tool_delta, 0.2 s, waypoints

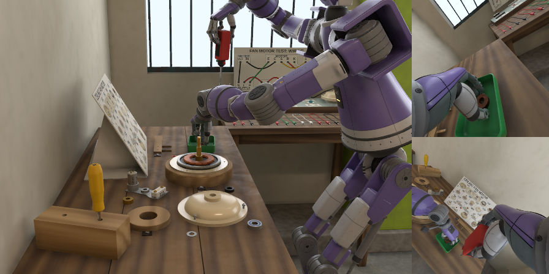R 60 116 1614, -1 100 0, -95 0 -32, 36, tips 13 13 124, 24 63 125, 8 67 124, -10 43 55. L -6 489 1535, -1 100 3, 32 4 -95, 42, tips 15 -18 124, 24 -75 125, 6 -75 125, -10 -41 59. Base. Camera 509, 0 29 96, 100 -1 0

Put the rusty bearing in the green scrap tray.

R500500499500500500485t507543487i496479491m497480491r500500500 L500501502500500500513t501510500i501496500m500496500r500501506 B500500500
